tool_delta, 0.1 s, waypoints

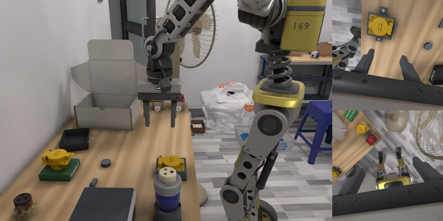R 134 15 1156, 0 100 0, 48 0 87, 110. L -18 309 639, 0 100 -1, -100 0 6, 60. Base. Camera 449, 0 39 92, 100 0 0

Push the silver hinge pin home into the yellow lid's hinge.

done
